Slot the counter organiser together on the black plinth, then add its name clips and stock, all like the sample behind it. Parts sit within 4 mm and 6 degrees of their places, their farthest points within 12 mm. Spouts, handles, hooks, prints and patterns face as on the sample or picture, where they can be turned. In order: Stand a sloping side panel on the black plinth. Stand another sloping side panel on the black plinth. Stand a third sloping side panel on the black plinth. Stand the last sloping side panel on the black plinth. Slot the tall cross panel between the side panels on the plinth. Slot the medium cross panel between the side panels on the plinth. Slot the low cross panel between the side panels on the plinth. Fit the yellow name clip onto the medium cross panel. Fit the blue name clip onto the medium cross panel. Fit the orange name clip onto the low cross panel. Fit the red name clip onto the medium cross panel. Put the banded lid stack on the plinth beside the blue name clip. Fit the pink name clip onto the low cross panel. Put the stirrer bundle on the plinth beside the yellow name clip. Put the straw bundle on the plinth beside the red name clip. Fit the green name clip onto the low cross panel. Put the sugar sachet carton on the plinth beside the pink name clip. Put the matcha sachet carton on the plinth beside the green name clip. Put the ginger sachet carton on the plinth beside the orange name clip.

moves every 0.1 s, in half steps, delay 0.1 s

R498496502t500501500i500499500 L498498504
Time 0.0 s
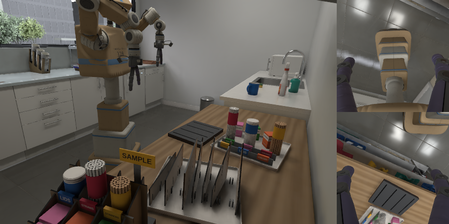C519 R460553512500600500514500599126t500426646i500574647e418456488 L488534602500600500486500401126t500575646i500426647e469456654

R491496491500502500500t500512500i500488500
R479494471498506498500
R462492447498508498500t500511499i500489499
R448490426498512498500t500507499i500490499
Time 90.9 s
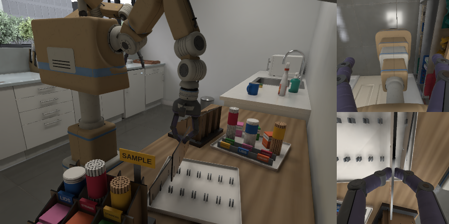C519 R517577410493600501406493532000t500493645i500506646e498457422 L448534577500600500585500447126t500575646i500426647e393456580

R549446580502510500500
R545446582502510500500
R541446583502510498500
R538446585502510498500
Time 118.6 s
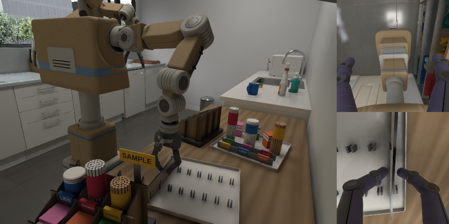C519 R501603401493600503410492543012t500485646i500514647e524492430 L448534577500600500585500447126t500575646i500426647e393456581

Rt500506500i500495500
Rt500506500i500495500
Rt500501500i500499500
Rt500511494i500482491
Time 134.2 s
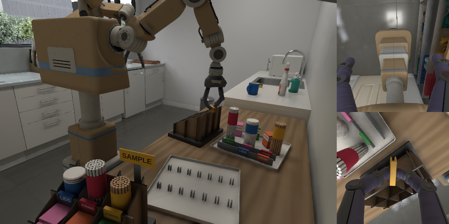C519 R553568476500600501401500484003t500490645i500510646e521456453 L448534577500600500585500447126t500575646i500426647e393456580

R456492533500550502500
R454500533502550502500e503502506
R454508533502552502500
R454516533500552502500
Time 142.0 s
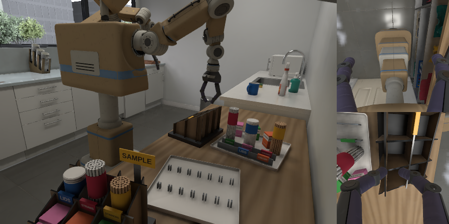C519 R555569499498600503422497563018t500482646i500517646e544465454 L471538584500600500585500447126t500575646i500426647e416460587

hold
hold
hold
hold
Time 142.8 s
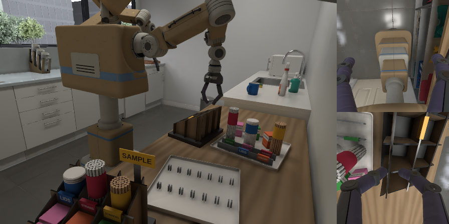C519 R557568495498600502416497554018t500482646i500517646e544470448 L471540584500600500585500447126t500575646i500426647e415461587

R545476421500430498500
R548480419498428496500
R547496421498428496500
R545514423498430498500
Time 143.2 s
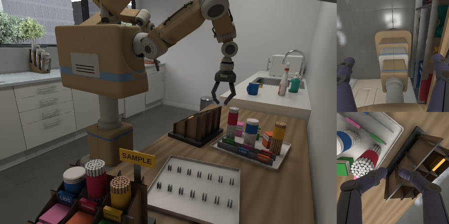C519 R567564479498600502400498506018t500482646i500517646e536465441 L471540584500600500585500447126t500575646i500426647e415461587

R543538426498434498500
R541558428498436496500
R538568432498438496500 L496498498
R538572434498440498500
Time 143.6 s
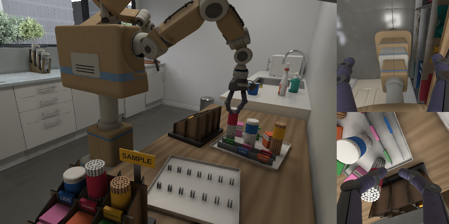C519 R578572462499600501409499458018t500482646i500517646e537468441 L471540584500600500585500447126t500575646i500426647e415461587

R533576443498450498500
R523580456498460496500
R511566475498476496500
R501550490500488498500
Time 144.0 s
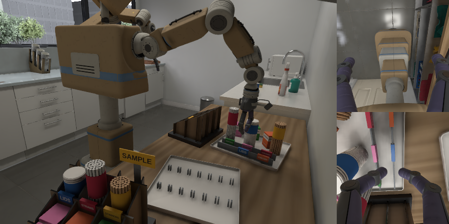C519 R586589449499600500432500427018t500482646i500517646e544479442 L471540584500600500585500447126t500575646i500426647e415461588

R498528498
hold
hold
hold
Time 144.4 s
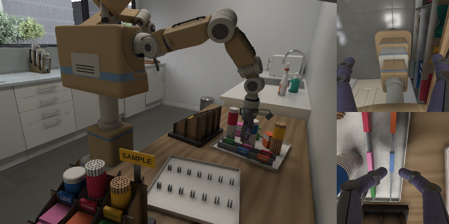C519 R586596448500600500436500423018t500482646i500517646e546484442 L471540584500600500585500447126t500575646i500426647e415461588

R496512502
R496530504
R498540504
R498538502498500498500
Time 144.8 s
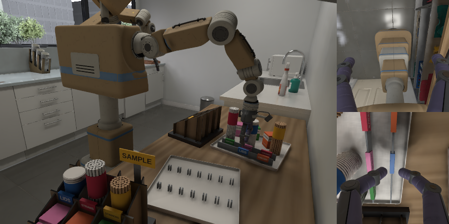C519 R586600449500600500436500423018t500482646i500517646e547487442 L471540584500600500585500447126t500575646i500426647e415461588

R496532500
R496526498
R496514498
hold
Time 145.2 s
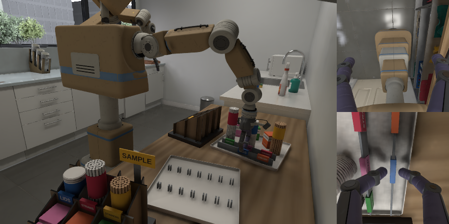C519 R586608449500600499436500423018t500482646i500517646e549494442 L471540584500600500585500447126t500575646i500426647e415461588

hold
Rt500504500i500496500
hold
Rt500504500i500496500
Rt500504500i500495500
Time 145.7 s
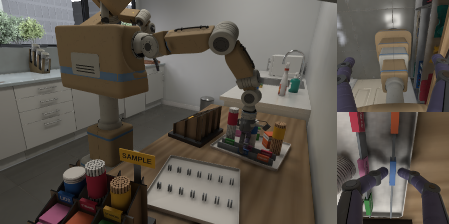C519 R586609449501600499436500423013t500485646i500515646e549495442 L471540584500600500585500447126t500575646i500426647e415461588

Rt500504500i500495500
Rt500504500i500495500
Rt500503499i500494498
Rt500512494i500481490
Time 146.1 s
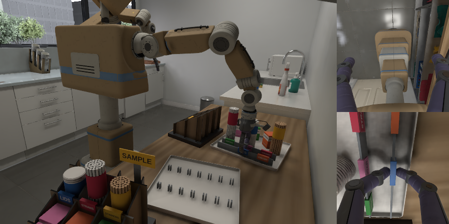C519 R586609449501600499436500423007t500488646i500512647e549495442 L471540584500600500585500447126t500575646i500426647e415461588

Rt500520489i500470482
Rt500522488i500468480
R496494500
R496484500
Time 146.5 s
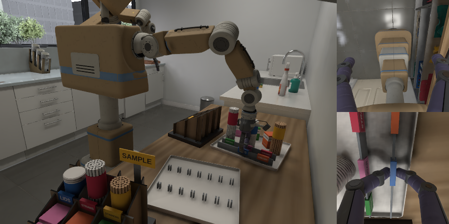C519 R586609449501600499436500423003t500490645i500510646e549495442 L471540584500600500585500447126t500575646i500426647e415461588

R496474500
R496466500
R496466500
R496478500
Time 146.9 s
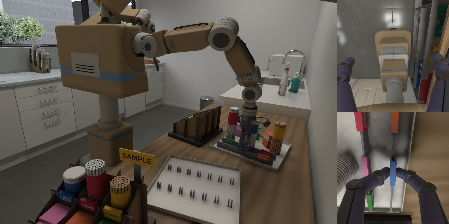C519 R586604449501600499436500423003t500490645i500510646e548491442 L471540584500600500585500447126t500575646i500426647e415461588

hold
hold
hold
R496472502500502500500
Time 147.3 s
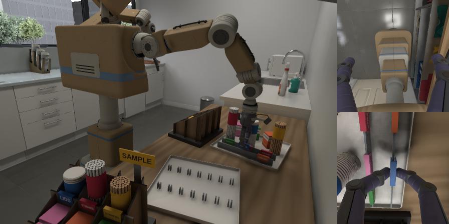C519 R586602449501600499436500423003t500490645i500510646e548489442 L471540584500600500585500447126t500575646i500426647e415461587

R493446507500506500500
R486424520500514500500
R480406534502522500500
R475404543502528502500
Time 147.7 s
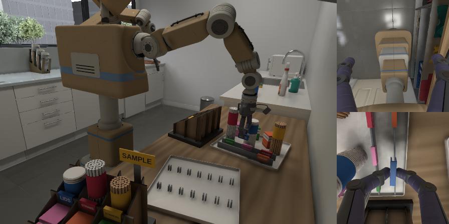C519 R585590452501600499430500428003t500490645i500510646e545481442 L471540584500600500585500447126t500575646i500426647e415461588

R472404551502532502500
R472408553500534502500
R471410557500538502500
R469430559502540502500
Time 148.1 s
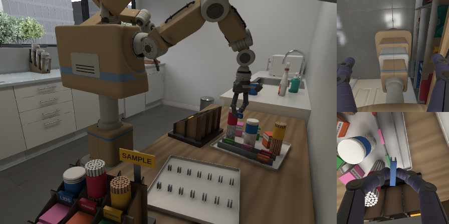C519 R579569463501600500415500448003t500490645i500510646e538467442 L471540584500600500585500447126t500575646i500426647e415461587

R466452565502542502500
R461476572502548502500
R459494580502552502500
R458508582502554500500
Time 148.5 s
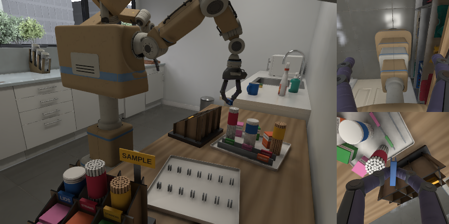C519 R572561479500600500402500480003t500490645i500510646e536463444 L471540584500600500585500447126t500575646i500426647e415461587

R459514580502554500500
R456516582502554502500
R456518582502556502500e536516555
R458524582502554502500e533510566
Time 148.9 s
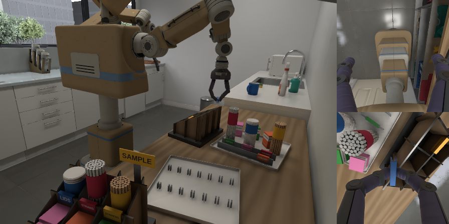C519 R564565497500600500402500520003t500490645i500510646e543468450 L471540584500600500585500447126t500575646i500426647e415461587

R458530582502554502500
R461540574502550500500
R467546563502542500500
R477548542504528500500
